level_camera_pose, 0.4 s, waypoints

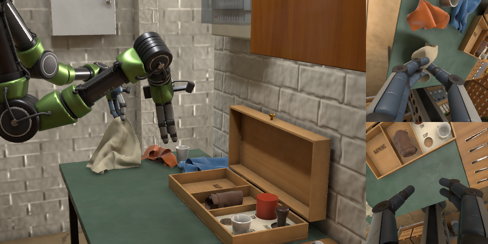R -35 310 1216, 16 98 7, 1 7 -100, 50, tips 0 -34 146, 12 32 146, -12 33 146. L -243 410 1850, 30 87 -40, 52 -50 -69, 0, tips 0 5 146, 12 -4 147, -12 -2 147. Base. Camera 586, 0 23 97, 100 0 0
R491577554516598507501507400050t500500500i500500500m500500500 L439602712530587460552450431000t500500500i500500500m500500500 B500500500

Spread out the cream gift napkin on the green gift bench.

R489580556515597518496519402050t500500499 L440586708536584460556446437000t500475485i500521489m500521489
